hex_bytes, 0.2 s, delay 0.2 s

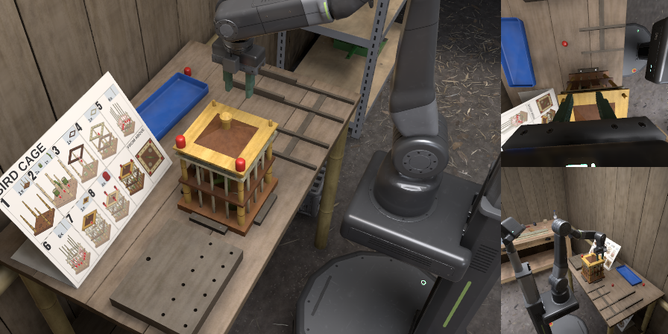R -23 843 997, 0 100 -1, 89 -1 -46, 42. Base. Camera 1081, 0 75 67, 100 0 0

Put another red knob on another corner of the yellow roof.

9B170B9498008008009D6800800800
